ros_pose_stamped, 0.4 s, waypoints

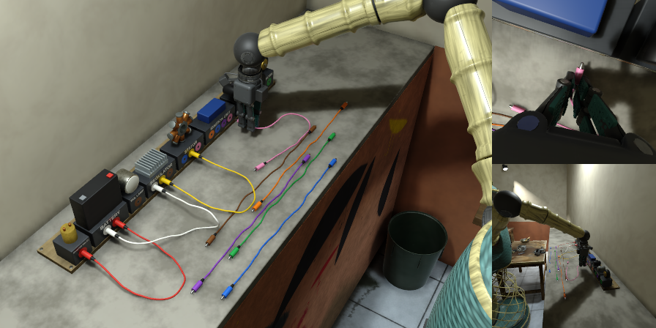R 761 -521 1066, 1 0 -100, -19 -98 0, 10. Base. Camera 289 648 2053, 28 -68 -67, -92 -38 0
pose: {position: {x: 0.7614, y: -0.5210, z: 1.0657}, orientation: {x: -0.996, y: 0.093, z: -0.006, w: 0.001}}
gripper: {position: 0.0099}
base: {forward: 0.0000, left: 0.0000, turn_left: 0.000}

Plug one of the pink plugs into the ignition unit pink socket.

pose: {position: {x: 0.7610, y: -0.5191, z: 1.0661}, orientation: {x: -0.996, y: 0.093, z: -0.006, w: -0.001}}
gripper: {position: 0.0003}
base: {forward: 0.0001, left: 0.0000, turn_left: 0.001}
